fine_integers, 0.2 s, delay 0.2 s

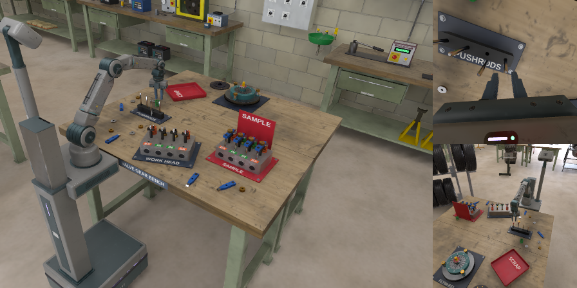R 663 6 1126, -1 0 -100, 40 -92 0, 25. Base. Camera -781 -1297 2050, 72 42 -55, 54 -84 6
66289,604,112622,30734,6441,-160,2451,0,0,0

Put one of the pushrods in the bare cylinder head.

66232,299,109612,30738,6440,-174,2451,-1,0,1
